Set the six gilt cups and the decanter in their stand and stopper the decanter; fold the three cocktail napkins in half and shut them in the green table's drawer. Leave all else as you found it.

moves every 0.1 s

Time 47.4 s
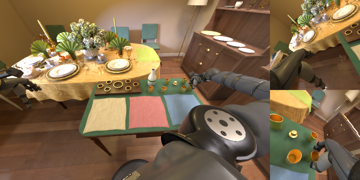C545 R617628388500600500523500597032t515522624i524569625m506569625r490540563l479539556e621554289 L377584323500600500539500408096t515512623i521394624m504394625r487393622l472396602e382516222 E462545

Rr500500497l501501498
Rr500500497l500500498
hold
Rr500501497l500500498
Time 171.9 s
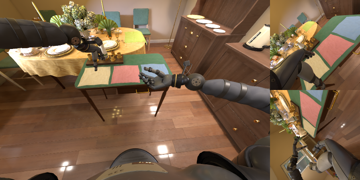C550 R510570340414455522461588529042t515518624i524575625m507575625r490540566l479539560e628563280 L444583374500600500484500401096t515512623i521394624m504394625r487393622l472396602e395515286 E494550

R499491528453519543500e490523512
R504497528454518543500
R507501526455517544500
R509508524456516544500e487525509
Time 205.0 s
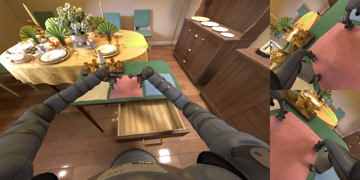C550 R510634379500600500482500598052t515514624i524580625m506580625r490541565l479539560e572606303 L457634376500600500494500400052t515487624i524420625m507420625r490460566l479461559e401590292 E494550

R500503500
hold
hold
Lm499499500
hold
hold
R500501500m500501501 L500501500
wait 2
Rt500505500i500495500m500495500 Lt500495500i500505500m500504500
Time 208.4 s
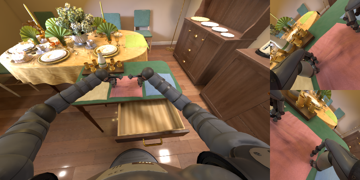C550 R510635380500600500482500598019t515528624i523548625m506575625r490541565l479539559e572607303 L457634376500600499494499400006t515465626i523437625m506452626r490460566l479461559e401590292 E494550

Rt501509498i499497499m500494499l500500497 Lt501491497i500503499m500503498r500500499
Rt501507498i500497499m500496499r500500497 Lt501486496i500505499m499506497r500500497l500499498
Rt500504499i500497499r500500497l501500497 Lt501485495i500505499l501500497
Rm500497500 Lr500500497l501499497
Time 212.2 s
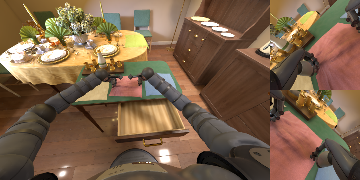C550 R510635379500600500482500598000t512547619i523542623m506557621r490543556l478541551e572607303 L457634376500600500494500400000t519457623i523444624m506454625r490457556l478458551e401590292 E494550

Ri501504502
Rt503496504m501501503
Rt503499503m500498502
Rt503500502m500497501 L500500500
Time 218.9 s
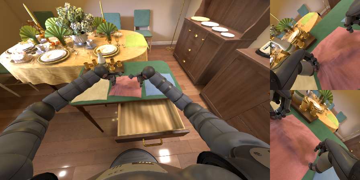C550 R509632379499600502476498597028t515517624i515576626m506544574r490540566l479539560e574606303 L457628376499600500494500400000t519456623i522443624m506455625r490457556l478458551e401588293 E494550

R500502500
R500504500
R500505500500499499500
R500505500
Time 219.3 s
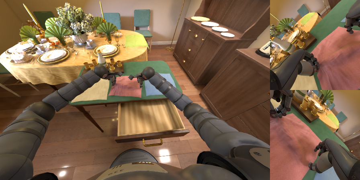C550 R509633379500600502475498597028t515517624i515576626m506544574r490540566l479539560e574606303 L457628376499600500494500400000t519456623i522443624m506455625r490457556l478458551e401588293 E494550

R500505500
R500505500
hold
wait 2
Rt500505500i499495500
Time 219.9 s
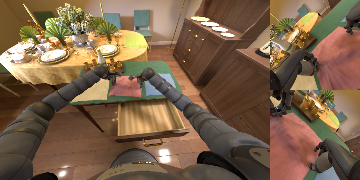C550 R509634379500600502475499597028t515517624i515576626m506544574r490540566l479539560e574607303 L457628376499600500494500400000t519456623i522443624m506455625r490457556l478458551e401588293 E494550

Ri500495500
Ri500494500
Rt500506500i500494500
Ri500494500
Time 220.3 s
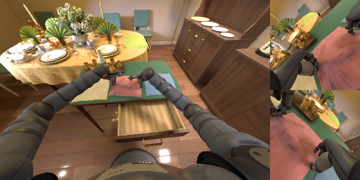C550 R509634379500600501475499597024t515518625i515570626m506544574r490540566l479539560e573607303 L457628376499600500494500400000t519456623i522443624m506455625r490457556l478458551e401588293 E494550

Rt501501500i500494500
Ri500494500
Ri500494500
Ri500493500
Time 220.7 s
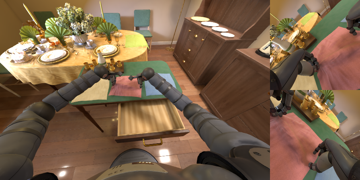C550 R509634379500600501475499597021t515518625i515563626m506544574r490540566l479539560e573607303 L457628376499600500494500400000t519456623i522443624m506455625r490457556l478458551e401588293 E494550

Rt500502500i500493500
Ri501493500
Ri501493500
Ri501493499
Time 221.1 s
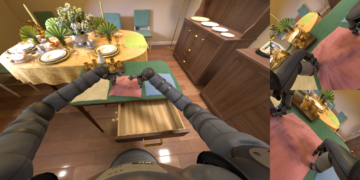C550 R509634379500600501475499597017t515518625i516555626m506544574r490540566l479539560e573607303 L457628376499600500494500400000t519456623i522443624m506455625r490457556l478458551e401588293 E494550

Ri501493498
Rt500505500
Rt501509499i501496499m500500499r500500499l500500499
Rt501514498i501494498m500500497r500500497l500500498
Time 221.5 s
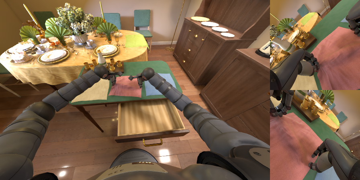C550 R509634379500600501475499597012t515519625i517548624m506544574r490540566l479539560e573607303 L457628376499600500494500400000t519456623i522443624m506455625r490457556l478458551e401588293 E494550

Rt500510499i500499500m501500500r501500500l500501500
Rt500508500m500500501r500500501l500500501
Rt500501500
Rt501506499i501496499
Rt501511498i502492497m500500497r500501498l500500498
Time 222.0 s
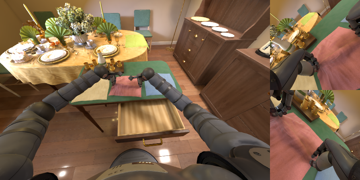C550 R509634379500600502475499597004t515526625i518546624m506544574r490540566l478539560e573607303 L457628376499600500494500400000t519456623i522443624m506455625r490457556l478458551e401588293 E494550

Rt501514497i502490496r500500497l501500497
Rm500500497
Rt501510497m500500497r500500497l501501497
Rm500500497r500500497
Ri498496498m500500497l501501498
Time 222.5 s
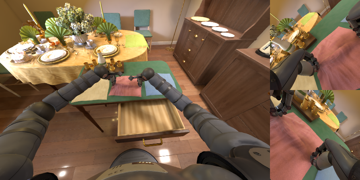C550 R509635379500600502475499597000t515532624i521541622m506544568r490540561l479540555e574607303 L457628376499600500494500400000t519456623i522443624m506455625r490457556l478458551e401588293 E494550

Rm500500497r500501497l500500498
Rm500500497l500500498
Ri499494497m500500497r500501497l500500498
Rm500500497l500501498
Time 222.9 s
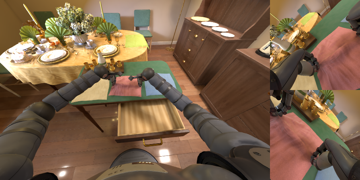C550 R509635379500600502475499597000t515532624i519542622m506544565r490541558l479540553e574607303 L457628376499600500494500400000t519456623i522443624m506455625r490457556l478458551e401588293 E494550

Rm500501498r500501498
Rl500501499
Rr500501499l500501499
Rr499501499
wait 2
R500499500r500501500
R500496500
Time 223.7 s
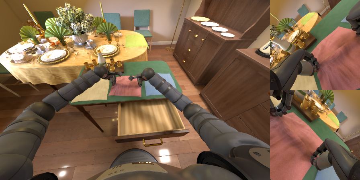C550 R509634379500600501475499597000t515532623i519542622m506545563r490543556l478542551e574607303 L457628376499600500494500400000t519456623i522443624m506455625r490457556l478458551e401588293 E494550

R500493500 L500499500
R500492500
R500493500
R500493500 L500499500
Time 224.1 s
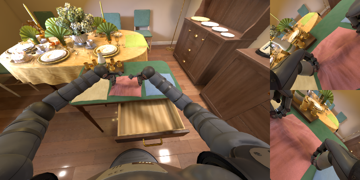C550 R509632379500600502475498597000t515532623i519542622m506545563r490543556l478542551e574606303 L457628376500600500494500400000t519456623i522443624m506455625r490457556l478458551e401588293 E494550

R500493500i500497499
R500493500 L500498500
R500493500t501505499i499500500m500501498r500501499l500500499 L500497500
R500492500t501501500i499504501m500500501r500500501l501500501 L500497500
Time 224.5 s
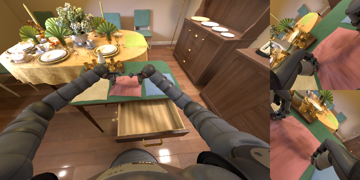C550 R509629379500600502475499597000t514533623i518543623m506545563r490543556l478542551e574605304 L457627376500600500494500400000t519456623i522443624m506455625r490457556l478458551e401588293 E494550

R500491500m500499503r500499502l501499502 L500495500
R500491499t501501500m500499504r500498503l501499503 L500492500
R499492499m500499503r500499503 L499491500
R500493500m500500502r500499502l500499502 L500493500
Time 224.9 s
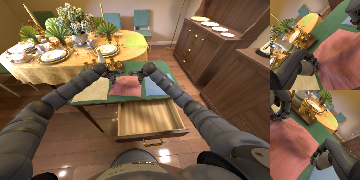C550 R509625379500600502475498597000t514531624i518543623m506544566r490542559l478541553e573604305 L457624376499600500494500400000t519456623i522443624m506455625r490457556l478458551e400586293 E494550

R500496500 L500496500
Rm500500501
hold
hold
Rt501501500i499505502m500500501
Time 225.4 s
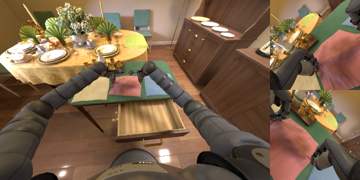C550 R509624379500600502475498597000t514531624i518543623m506544568r490541560l478540554e573603305 L457623376499600500494500400000t519456623i522443624m506455625r490457556l478458551e401586294 E494550

Rt501493502i498515505m500498512r500499502l501500501
Rt501479503i498540506m499508536r500497526l503494511
Rt500465501i500552501m498536553r497523556l501504539
Rt500465497i503546497m498557542r494555557l496536552
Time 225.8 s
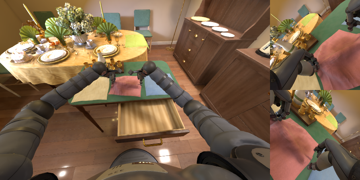C550 R509624379500600502475498597056t515505627i516588628m504562616r489547604l479536582e573603305 L457623376499600500494500400000t519456623i522443624m506455625r490457556l478458551e401586294 E494550

Ri503522497m499547520r497566533l492567534
Rt500489497i502509498m500523504r500544506l493559508
Ri503505499m500514500r502517498l496530494
Ri502504499r501507499l499510496
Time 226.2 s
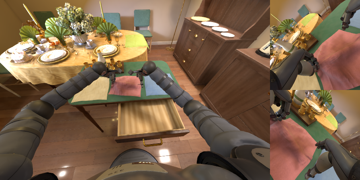C550 R509624379500600502475498597096t515488623i520604625m504602626r487604622l472601604e573603305 L457623376499600500494500400000t519456623i522443624m506455625r490457556l478458551e401586294 E494550

Rl500504498
hold
Rt500504501i500498500m500499499r500498500l500499500
R500501500t500514501i500490501m500490499r500490500l500493504
R499502500t500516501i500487501m500488500r500488500l500492504
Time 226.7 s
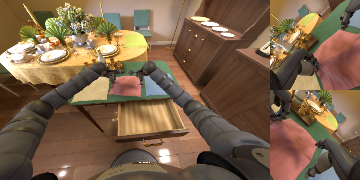C550 R509624379500600502475498597094t515493624i521602625m504603625r487603622l472602604e573603305 L457623376499600500494500400000t519456623i522443624m506455625r490457556l478458551e401586294 E494550

R499504500500501500500t500513500i500486500m500487500r500490499
R499504500t500501500i500497500m500497500r500492499l500493503
R499504500t500510500i500494500m500495500r500491500l500492503
R499504500t500503500m500495500r500496500
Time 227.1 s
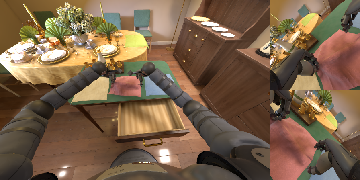C550 R508626379500600502476498597072t515505625i521591625m504592625r487590621l472592608e573604305 L457623376499600500494500400000t519456623i522443624m506455625r490457556l478458551e401586294 E494550

R499504500t500503500i500495500r500496500
R499504500499500500500t500503500i500497500m500499500
R499504500499501500500t500514499i500493500m500497500
R499504500t500499500i501500500m500498500
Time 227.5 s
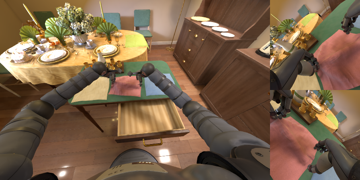C550 R508627379500600501476499597058t515513624i521584625m504587625r487586621l472589609e572604305 L457623376499600500494500400000t519456623i522443624m506455625r490457556l478458551e401586294 E494550

R499504500i500502500
R499503500
R499503500
R499504500
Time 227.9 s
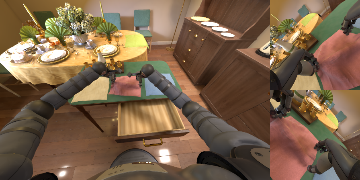C550 R507629379500600501476499597062t515509625i521585625m504586625r487586621l472589609e572605304 L457623376499600500494500400000t519456623i522443624m506455625r490457556l478458551e400586294 E494550

R500504500
R500504500499501500500
R500503500
hold
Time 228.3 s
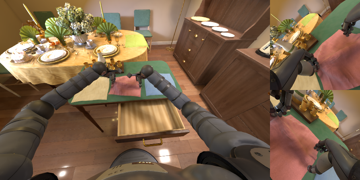C550 R507631379500600500477500597062t515508625i521585625m504586625r487586621l472589609e571605304 L457623376499600500494500400000t519456623i522443624m506455625r490457556l478458551e400586294 E494550

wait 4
R500499500
hold
hold
R499502500
R499504500
R500505500
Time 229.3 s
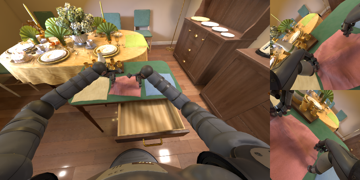C550 R507632379500600500477500597063t515508625i521585625m504586625r487586621l472589609e571606304 L457623376499600500494500400000t519456623i522443624m506455625r490457556l478458551e401586294 E494550

R500505500501500501500
R500505500
R500505500500500500500
R500505500
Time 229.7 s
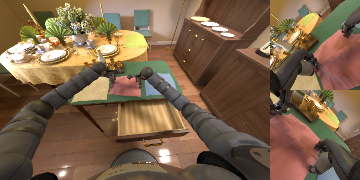C550 R507634379500600500477500597063t515508625i521585625m504586625r487586621l472589609e571607303 L457623376499600500494500400000t519456623i522443624m506455625r490457556l478458551e400586294 E494550

R500504500
R500503500
hold
hold
Rt500508500i500491500m500492500r500491500l500492500
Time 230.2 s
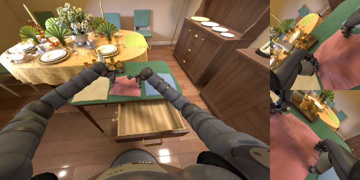C550 R507635379500600500477500597063t515508624i521585625m504585625r487586621l472589609e571607303 L457623376499600500494500400000t519456623i522443624m506455625r490457556l478458551e400586294 E494550

Rt500512500i500488500m500488500r500488500l500488500
Ri500488500m500488500r500488500l500489500
Rt500499500i500495500m500489500r500495500l500491500
Ri500495500m500495500r500495500l500496500
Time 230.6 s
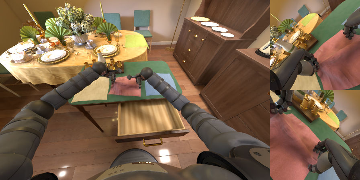C550 R507635379500600500477500597046t515512625i521573625m504573625r487573621l472575610e571607303 L457623376499600500494500400000t519456623i522443624m506455625r490457556l478458551e400586294 E494550

Rt501500500i500499500m500501500r500494500l500495500
Rt501514499i500494499m500499499l500496500
Rt502527495i500488497m500495498r500496500
Rt503535492i500484496m500491498l501498500
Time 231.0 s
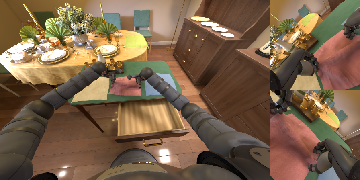C550 R507635379500600500477500597035t515518624i521566624m504570624r487568621l472570610e571607303 L457623376499600500494500400000t519456623i522443624m506455625r490457556l478458551e400586294 E494550

Rt503530491i500486496m500490498r500495500l501495500
Rt501515495i500490498m500491499r500493500l500493500
Rt500501501i500495500m500493500r500492500l500492500
Rt499495503i500497501m500497501r500494500l500494500
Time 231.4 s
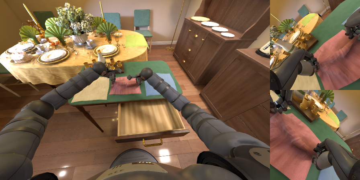C550 R507635379500600500477500597001t517542619i521556623m504559623r487560622l472562610e571607303 L457623376500600500494500400000t519456623i522443624m506455625r490457556l478458551e401586294 E494550

Rt499494503m500498501r500494500l500494500
Rt499494503i500498501m500498501r500494500l500494500
Rt499495502i500499501
Rt500495502r500497500
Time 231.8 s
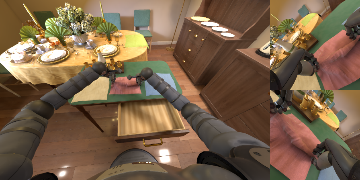C550 R507635379500600501477499597006t515535622i521554624m504558624r487553622l472555610e571607303 L457623376499600500494500400000t519456623i522443624m506455625r490457556l478458551e401586294 E494550

Rm500498501r500498500l500498500
Rt500497501r500498500
Rt500499500i500499500l500498500
Rt500507498i500495499m500496499r500498500
Rt501517495i499491497m500494498
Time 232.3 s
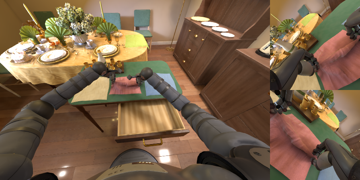C550 R507635379500600501477499597003t515536622i521551624m504556625r487550622l472552610e571607303 L457623376500600500494500400000t519456623i522443624m506455625r490457556l478458551e401586294 E494550

Rt502521493i499489496m501492497
Ri499490496m501493498r500499500l501498500
Rt502518493i499488496m501493498r500498500
Ri499488495l500497499
Rt502519492i499487495m500492497r500498500
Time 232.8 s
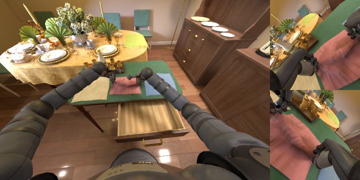C550 R507635379500600501477499597000t515538622i521551625m505553625r487548622l472550609e571607303 L457623376499600500494500400000t519456623i522443624m506455625r490457556l478458551e401586294 E494550

R500502499t502520492i499487495m500492497
hold
R501499499i499486494m500492497
R501495499t503521491m500491496 L500499500
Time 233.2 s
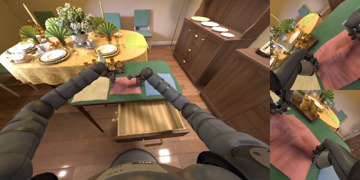C550 R507634379500600500477500597000t515538623i525549625m504552626r487547622l472549609e571607303 L457623376499600500494500400000t519456623i522443624m506455625r490457556l478458551e401586294 E494550

R500490500
R500487500t502521491i494489495
R500487500m502493497 L500499499
R500487500t503520492e502493505
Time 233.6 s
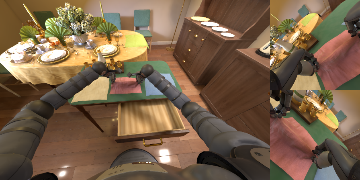C550 R507629379500600500477500597000t515540622i525549625m504550625r487547622l472549609e571605304 L457623376499600500494500400000t519456623i522443624m506455625r490457556l478458551e400586294 E494550

R500487500i495487495 L500499500
R500488500 L500498500
R500488500m500492496 L500497500
R500487500t503521491m500491496 L500497500
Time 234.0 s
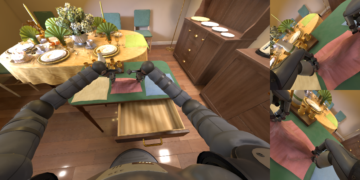C550 R507624379500600500477500597000t515540623i527548625m504551626r487547622l472549609e571603306 L457622376499600500494500400000t519456623i522443624m506455625r490457556l478458551e400586294 E494550

R501487500i493487494 L501494500
R501488500m500491496 L501490500
R501490500i495485493 L500489500
R501491500i501483493m501490495 L500491500
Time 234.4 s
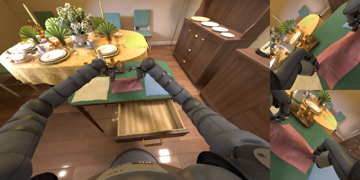C550 R507619379500600500477500597000t512540623i520551626m502550626r487547622l472549609e571601308 L457618376499600500494500400000t519456623i522443624m506455625r490457556l478458551e400584294 E494550

R501494500 L500495500
Rt505522491 L500498500
hold
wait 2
R500496499m502490495 L500496499
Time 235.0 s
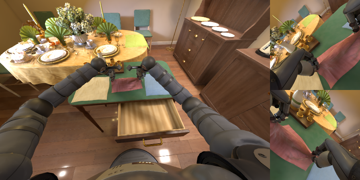C550 R507618379500600500477500597000t514540623i523549625m503550626r487547622l472549609e571600308 L457617376499600500494500400000t519456623i522443624m506455625r490457556l478458551e400584295 E494550

R500491499 L500491499
R500485499 L500486498
R500482498 L500483498
R501481498 L500481498
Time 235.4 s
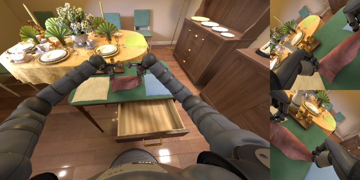C550 R508612379500600500477499597000t514540623i524549625m505550627r487547622l472549609e571598310 L457612376500600500494500400000t519456623i522443624m506456624r490457556l478458551e400582295 E494550

R501481498 L501481498
R501481499 L500481498e498489503
R500480499 L500481498e498489503
R500480498 L500482497e499490503
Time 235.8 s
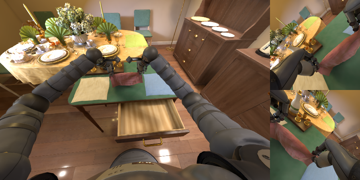C550 R508603378500600500477500597000t514540623i524549625m505550627r487547622l472549609e570595312 L457604375499600500494500400000t519456623i522443624m506456624r490457556l478458551e399577297 E494550

R500481498 L501483497
R501486499 L500485498
R501490499 L500489499
R500494500 L500495500
